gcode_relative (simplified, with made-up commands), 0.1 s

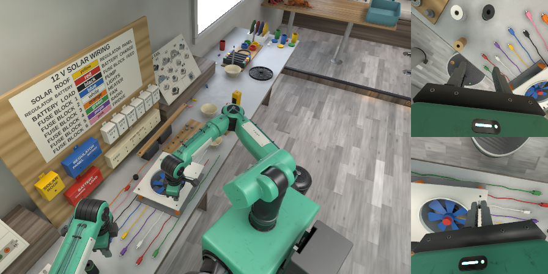R 443 10 141, 0 0 -100, -57 82 0, 8. L 408 336 253, 0 0 -100, 76 -65 0, 56. Base. Camera -97 416 1160, 48 -52 -70, -73 -68 1

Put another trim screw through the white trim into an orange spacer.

T1 G91 G1 X0.1 Y0.1 Z-1.3 A0.0 B0.0 C0.0 S0.0
T2 G91 G1 X0.2 Y-0.5 Z0.1
